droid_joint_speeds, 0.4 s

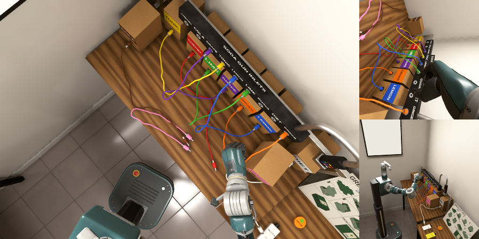R joints 136 73 -116 118 85 -51 -26, 545 -251 366, 60 -32 -74, 47 88 0, 16, tips 15 25 124, 15 69 126, 7 43 74, -9 40 66, -21 39 59. Torso joints 730. Base. Camera 460 -41 1338, 8 3 -100, 49 -87 1

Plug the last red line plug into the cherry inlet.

[-0.21, -0.69, 0.01, 0.11, -0.76, -0.01, 1.15, 0.83, 0.000, 0.000, 0.000, 0.000, 0.000, 0.000, 0.000, 0.000, 0.000, 0.000, 0.000, 0.000, 0.000, 0.000, 0.000, -0.002, 0.000, 0.000, 0.000]
